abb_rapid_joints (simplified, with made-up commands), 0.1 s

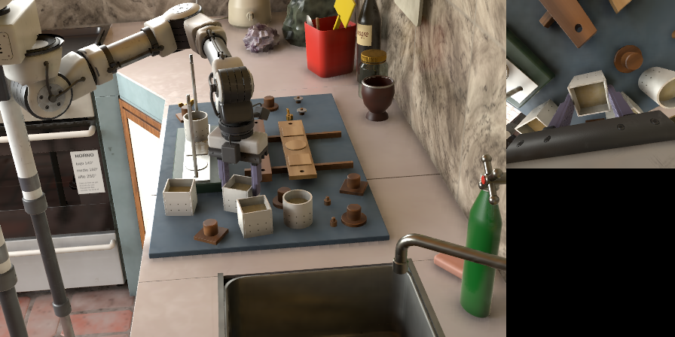R joints -33 101 89 113 -101 -86 36, 651 -185 59, 0 0 -100, 90 -45 0, 57. Torso joints 672. Base. Camera 641 -1421 767, 3 88 -48, 100 -6 -6
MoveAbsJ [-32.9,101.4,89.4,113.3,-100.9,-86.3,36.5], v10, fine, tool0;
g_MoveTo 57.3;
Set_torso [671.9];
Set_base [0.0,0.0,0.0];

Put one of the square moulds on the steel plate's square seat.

MoveAbsJ [-33.0,102.6,88.8,113.1,-102.2,-86.4,36.7], v50, fine, tool0;
g_MoveTo 48.9;
Set_base [-0.1,0.0,0.0];
